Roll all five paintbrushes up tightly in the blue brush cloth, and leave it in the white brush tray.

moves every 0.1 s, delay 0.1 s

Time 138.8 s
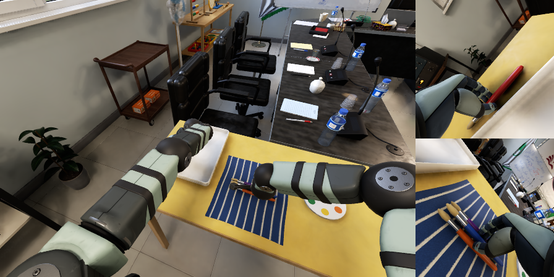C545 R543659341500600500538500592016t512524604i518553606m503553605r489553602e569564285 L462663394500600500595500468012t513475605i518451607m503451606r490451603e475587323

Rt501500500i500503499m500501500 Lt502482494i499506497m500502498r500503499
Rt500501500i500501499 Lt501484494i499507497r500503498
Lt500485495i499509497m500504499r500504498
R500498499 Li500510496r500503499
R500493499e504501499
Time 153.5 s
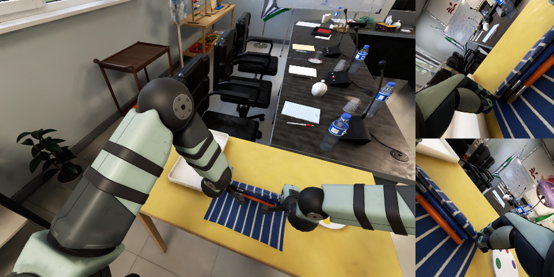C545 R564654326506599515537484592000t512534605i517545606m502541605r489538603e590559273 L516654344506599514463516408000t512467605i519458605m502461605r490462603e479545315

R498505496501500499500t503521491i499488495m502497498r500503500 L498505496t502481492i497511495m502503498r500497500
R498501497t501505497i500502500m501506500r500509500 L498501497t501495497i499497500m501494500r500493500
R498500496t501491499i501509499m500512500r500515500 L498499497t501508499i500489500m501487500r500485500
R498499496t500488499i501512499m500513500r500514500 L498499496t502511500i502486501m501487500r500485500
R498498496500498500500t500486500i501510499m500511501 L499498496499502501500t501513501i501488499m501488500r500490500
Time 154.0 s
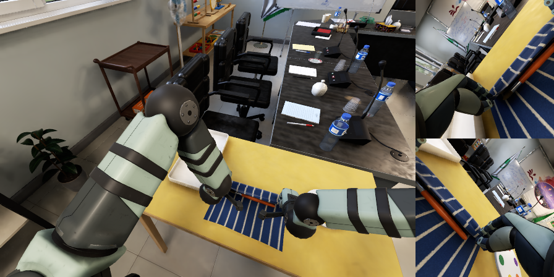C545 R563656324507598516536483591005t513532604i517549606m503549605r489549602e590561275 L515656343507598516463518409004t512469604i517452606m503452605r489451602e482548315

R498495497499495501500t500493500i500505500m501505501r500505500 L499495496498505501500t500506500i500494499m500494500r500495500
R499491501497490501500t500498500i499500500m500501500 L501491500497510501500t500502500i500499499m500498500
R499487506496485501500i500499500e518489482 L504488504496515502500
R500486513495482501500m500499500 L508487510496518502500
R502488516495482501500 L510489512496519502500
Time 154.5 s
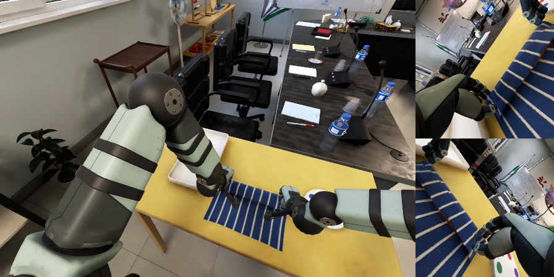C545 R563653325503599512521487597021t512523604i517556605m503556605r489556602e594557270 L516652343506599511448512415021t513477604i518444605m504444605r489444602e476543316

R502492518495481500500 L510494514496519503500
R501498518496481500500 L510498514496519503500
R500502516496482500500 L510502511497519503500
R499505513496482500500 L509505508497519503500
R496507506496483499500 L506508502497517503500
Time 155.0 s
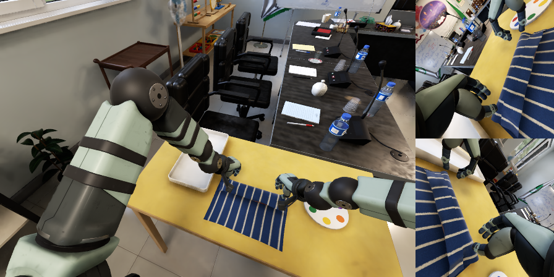C545 R563651334500600504489496599020t512523604i518556605m503556605r489556602e598555266 L522651349503600503423504437021t513477604i518444605m504444605r489444602e469542318

R494510500497485499500 L503510497498515503500
R493508494498487499500 L501508491499512502500
R493504490500491500500 L498504487500509500500
R493500485500493500500 L496500484500507499500
R493500483500493500500 L494499483500507500500
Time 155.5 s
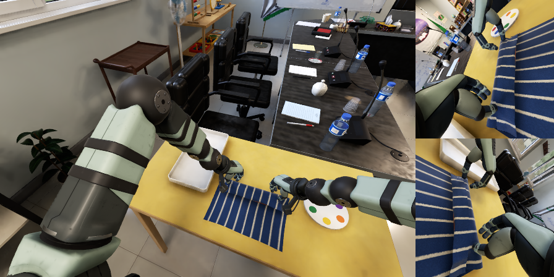C545 R560655332500600501466500594020t512523604i518556605m503556605r489556602e597557267 L523655346500600500410500456021t513477604i518444605m504444605r489444602e469546319

R492500482500495500500e506501494 L493500481500505500500
R492501481 L493501481
R492501480 L492502480
R492502480t500499500i500501500m500502500r501502500 L491503481t500502500i500498500m500498500r500498500
R493506479t500495500i500505500m500505500r501505500 L490505480t500505500i500495500m500495500r500494500
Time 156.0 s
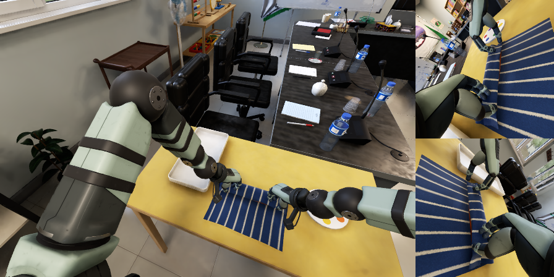C545 R556655323500600500461500592020t512523604i518556605m503556605r489556602e600556264 L519655337500600500408500461021t513477604i518444605m504444605r489444602e467544319

R494508478t500492500i500508500m500508500r500508500 L489508480t500508500i500492500m500492500r500491500e496505504
R496507476t500492500i500508500m500508500r500508500 L487507479t500507500i500493500m500493500e495505504
R497504474 L485505479t500505500e494502503
R498499473 L483499478e491498501
R499493472 L482493478
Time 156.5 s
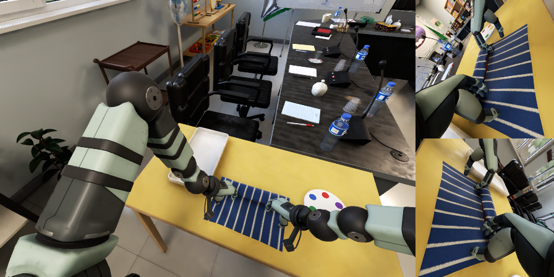C545 R554658311500600500461500592038t512514604i518565605m503565605r490565602e603558261 L513658327500600500408500461038t513486604i518435605m503435605r489435603e465544320

R500486472 L481486479
R501481472 L480481480
R500485480 L486484486
R500493491 L494493494
R500499499
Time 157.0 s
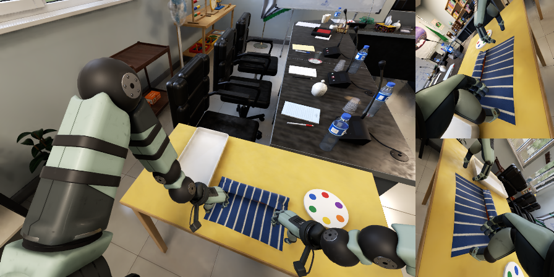C545 R554652300500600501461499592039t512514604i518565605m503565605r490566602e608553253 L505651319500600500408501461039t513486604i518435605m503435605r489435603e458538319

hold
hold
L499499498
R499499498
hold
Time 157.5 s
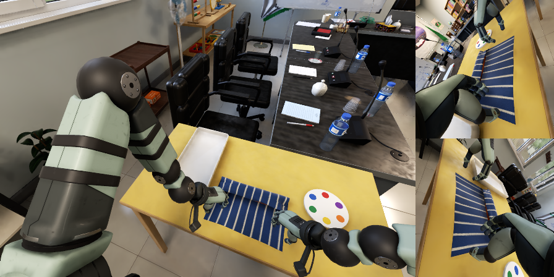C545 R554652300500600500461500592039t512514604i518565605m503565605r490566602e607553252 L504651318500600500408500461039t513486604i518435605m503435605r489435603e458538318

hold
R498502499 L498502501
R497505499 L497505501
R495510499 L496511502
R494515500 L495515503
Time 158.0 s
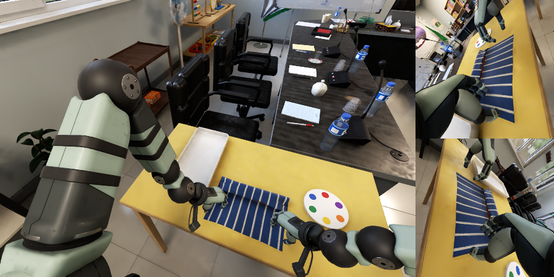C545 R554653300500600500461500592039t512514604i518565605m503565605r490566602e607553253 L504653319500600500408500461039t513486604i518435605m503435605r489435603e457539319

R495519500e499518511 L496519502
R497520500e500519509 L497520501
R498518499e501518506 L498518499
R499513499e500514504 L499514499
R499507499500500500500e500508502 L500508499
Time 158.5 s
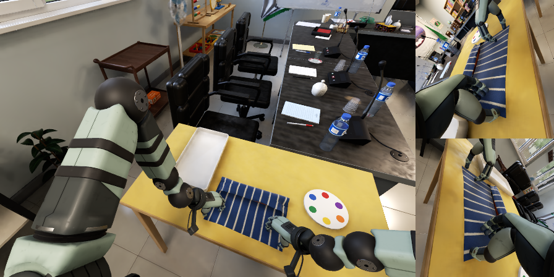C545 R552663300500600500461500592039t512514604i518565605m503565605r490566602e607562257 L502662320500600500408500461039t513486604i518435605m503435605r489435602e457549324

L499504499
R500504499 L499504499500501500500i500499501
Lm500499501
hold
Rt502501500 Lt501499501
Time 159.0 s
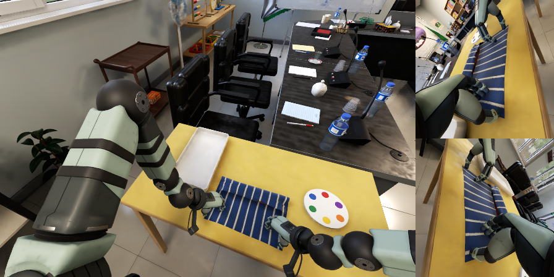C545 R552663301500600501461500592039t512513604i518565605m503565605r490566602e607563259 L503663321501600501408501461039t512487604i517436605m503436605r489435602e457550325

Rt501502500i500499500m500499500r500498500 Lt501498500i500501500m500501500r500502500
Rt501505500i500495500m500495500r500495500 Lt501495500i500505500m500505500r500506500
R501503499500500500500r500495500 L499504500
Rm500495500r500494500 Li500505500m500505500r500506500
Rt501504500i500495500m500495500r500494500 Lt500495500i500506500m500505500r500506500
Rt500504500m500495500r500494500 L498504499m500505500r500506500
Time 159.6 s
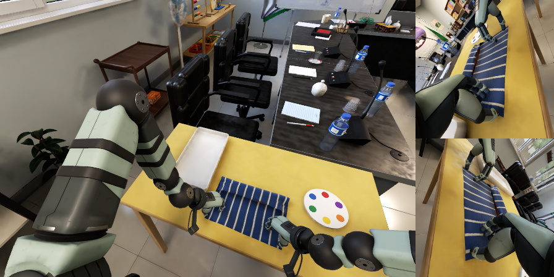C545 R552663301500600501461499592033t512515604i518562605m503560605r490559602e607563258 L503662321501600501408501461033t512485604i517438606m503440605r489441603e457550325

Rt500504500i500494500m500495500r500494500 Lt500496500i500506500m500505500r500506500
Rt500504500i500494500m500495500r500494500 Lt500495500i500502499m500505500r500506500
Rt500505500i499493499m500495500r500494500 Lm500505500r500506500
Ri499498499m500495500r500494500 Lt500495500m500505500r500506500
R501504497t501505500m500495500r500494500 Lt501495500i500501500m500505500r500506499
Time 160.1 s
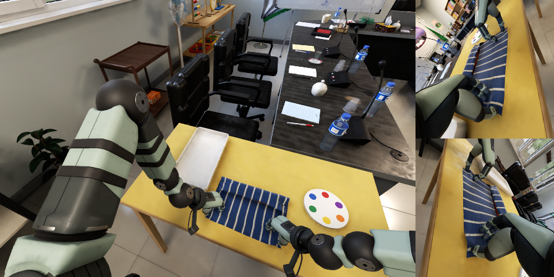C545 R552663301499600501461499592024t512519604i518559606m503552605r490550603e607563258 L503662321501600500408501461025t512481604i517440605m504447605r489451603e457550325

Rt501505500m500495500r500494499 Lt501494500i500499500m500501500r500506499
Rt501505500i500499500m500495500r500494499 Lt501494500r500506500
Rt501506500m500495500r500494500 Lt501494500r500505500
Rm500495500 Lt501494500r500505500
Rt501506500m500494500r500496500 Lt501493500
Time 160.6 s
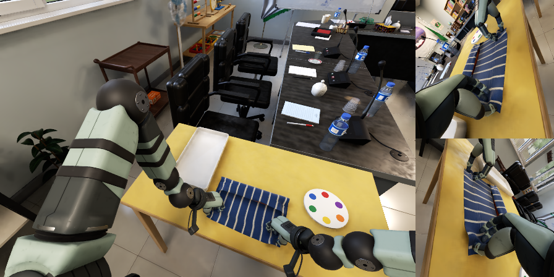C545 R552663301500600501461499592016t512524605i518559605m503546606r490541602e607563258 L503662321501600500408501461020t512476605i517440605m504447606r489459602e458550325

Rt500506500m500499500 Lt501496499r500500501
Rt500506500 L499504500t501493498i500503500m500503499r500488500
Rt500506500 Lt501489497i500506500m500504499r500489500
Rt500506500m500501500 Li500505499
Rt500507500
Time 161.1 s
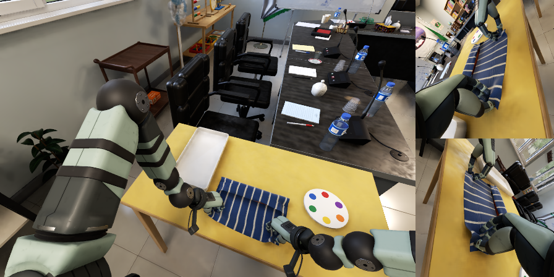C545 R552663301500600501461499592010t512530605i518559606m503544606r490538602e607563258 L503662321501600501408501461009t513467603i517442605m504450605r489452602e457550325

R500504499t500507500 Lt500497499i500504499m500502499
Rt500506498i500497499m500497499r500507500
Rt501510496i500493499m500495499r500506500 Li500502500m500501500r500501500
Rt501510496i500493499r500504500
Rm500495498
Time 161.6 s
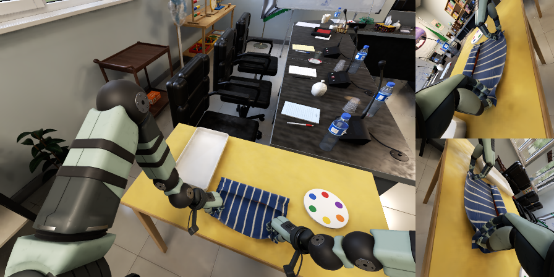C545 R552663300500600501461499592001t513536604i518555605m503543605r490543602e607563258 L503663321501600501408502461003t513463602i518445604m504452604r489451602e457550325

Lt500499500
hold
Rm501497499
Li500502500m500501500
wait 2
Lt500499500m500501500r500501500
Li500502500
hold
Lt500498500m500502500
Li500503500
Lt500498499r500501500
Lt500497499
Rt499506498 Li500504499m500503499
R500502498t500513495i500495499m500495498 L497502499t501491496i500507498m500504498r500501500
R501500499500501500500t501519491i499492497m501493497 L498500500500499501500t502485493i499511497m500506498
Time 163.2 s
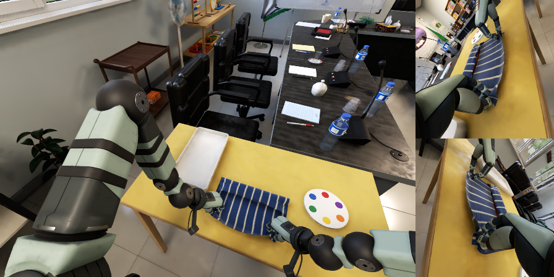C545 R552663301500600501461499592000t514538604i518552604m503543605r490543602e607563258 L503662321502600501408502461000t513462603i518446605m503453605r489453602e457550325

R501495501500502500500t501519490i499491497m501492496 L499495502500497501500
R502490502500504500500 L500489503500496500500m501506498
R502484505500506500500 L502484505500494500500t501486493m501506497r500501500
R503481508500508500500 L503481507500492500500i500510496
R504478514499513500500m500492496 L506479513499487501500
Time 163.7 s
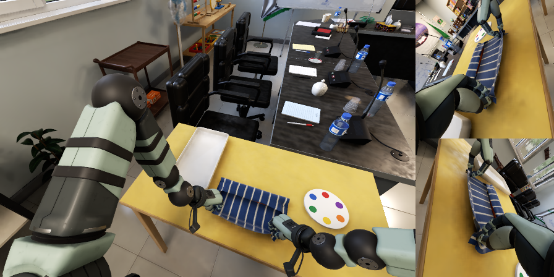C545 R553659301500600501466499594000t515540603i517552604m504543605r490543602e606560257 L503659322501600500410501456000t514460602i517448605m504455605r489454602e457546322

R505478519496518499500 L509478518498482503500
R507478525495521499500 L512478523497479504500
R508480528494522499500 L513479526496478505500
R509485530492522500500 L513484528494478506500
R510489531490521500500 L514488530493478506500
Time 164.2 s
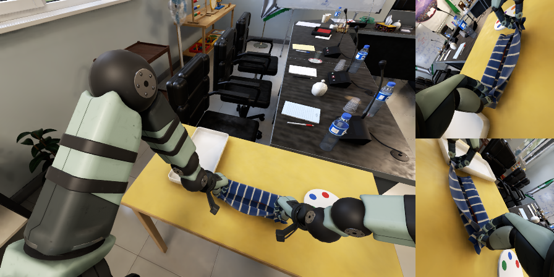C545 R556649312500600494496506600000t514540603i517552604m503542605r490543602e595546264 L508648331496600496428494431000t514459602i518448605m504455605r489455602e468533312

R510494533490520501500 L514493532492479505500
R511499534491519502500 L513499532492480505500m500506497
R511504533491518503500e485515519 L513504531492481504500
R511507530491517503500e485520520 L512508529492483504500i499510497
R510514526491516503500e485525520 L509514525491485504500
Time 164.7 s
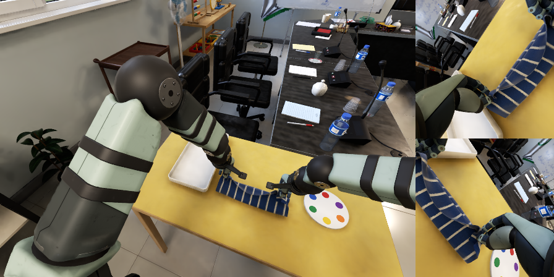C545 R562646329492597478531523592000t515541603i517552604m503542605r490543602e584547273 L515646347490597479458477412000t514459602i518448604m503455605r489455602e477535310

R508522521491513504500 L507522521491487504500
R507525517492509504500 L505524517492491502500
R506522514494506503500 L504522514493494501500r500501500
R504517511496504502500 L503517511495497501500
R503514508497502502500 L503514507496498501500
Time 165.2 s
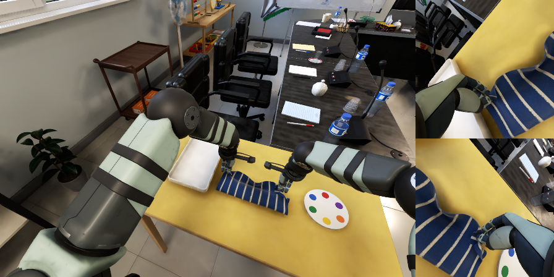C545 R566657339480592466547539579000t515541603i517552605m503542605r490543602e577560281 L520657357491592462478461411000t514459602i518448605m503455605r489455602e482551316

R503510505498501501500 L502510505
R502506502499501501500 L501506503498499500500
R500503500t500513494i500492498m500496498r500501500 L500503501t501490495i500509497m501504498r500498500
Rt499500498i500497499m500503499r500506500 Lt500502500i500504499m500498500r500495500
R500499500500500500500t498487501i501500500m500510500r500508500 Lt499513502i500500501m500493500r500492500
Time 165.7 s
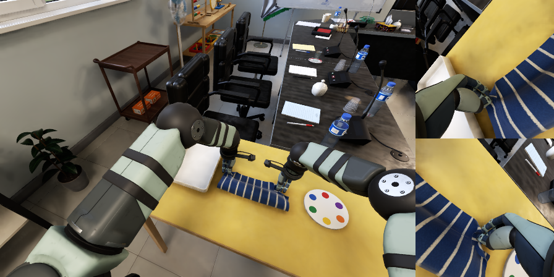C545 R567662342477590463548544576000t515541603i517552605m503542605r490543602e574567284 L521662360491590457481456412000t514459602i518448605m503455605r489455602e483559318

Rt498484502i500501501m500512501r500508500 Lt498516503i499499501m500491501r500492500
R500499499t497484502i500502501m500511501r500506500 Lt499515503i500497501
Rt499492501m500505500 Lt499507501i500498500m500497500
Rt500498500m500501500 Lt500502500i500499500
hold
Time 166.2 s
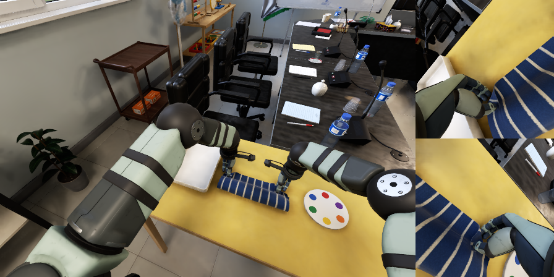C545 R567662342477590463548544576017t512524604i517553605m503554605r490553602e574567284 L521662360491590457481456412017t513475605i518446606m503446606r489446602e483559318

L500499500
R500499500
R501499501 L500499501
R501499502 L501499501
R501496502 L501496502
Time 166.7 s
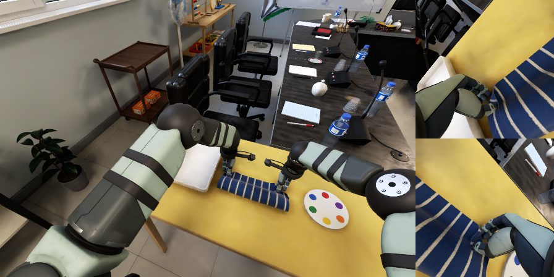C545 R568662343477590463548544576016t513525604i517553605m503554605r490554602e573567284 L521661361491590457481456412017t513475604i518446606m503446605r489446602e483559318

R501491502t500499500i500501500m500501500r500501500 L501491503m500499500r500499500
R501483504t500496500i500505500m500504500r500505500 L501482505t500504500i500496500m500496500r500496500
R502476505t500492500i500508500m500507500r500508500 L502475505t500508500i500493500m500492500r500493500
R503472502501500499500t500490500i500510500m500510500r500510500 L503473502501500500500t500510500i500490500m500490500r500490500
R505472497502499499500t500489500i500511500m500511500r500511500 L503475498502501500500t500511500i500489500m500489500r500489500
